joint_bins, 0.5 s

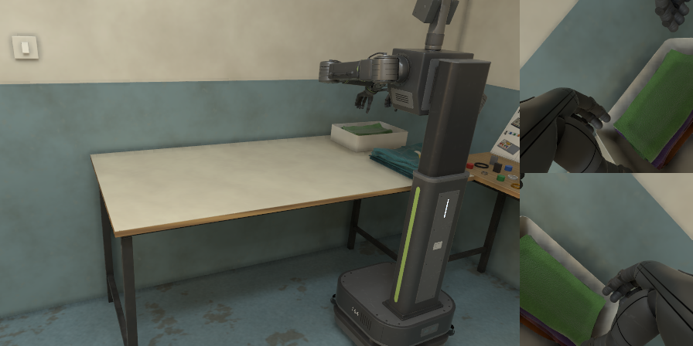R joints 19 55 -23 125 34 -77 42, 495 -269 214, 9 1 -100, 100 -1 9, 56, tips 12 5 105, 18 74 105, 3 74 106, -11 74 103, -23 75 92. L joints 81 11 -97 103 37 -78 84, 495 -91 214, 9 0 -100, -96 26 -9, 57, tips 12 -5 105, 18 -74 106, 3 -74 105, -10 -75 102, -23 -75 92. Torso joints 792. Base. Camera -1194 1375 658, 83 -43 -36, -45 -89 6

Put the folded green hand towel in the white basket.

127 143 112 150 120 131 154 255 128 120 127 128 135 127 128 136 127 128 136 128 128 136 124 181 170 69 186 132 147 186 255 128 135 127 128 120 127 128 120 128 128 120 128 128 121 125 128 128 128 128
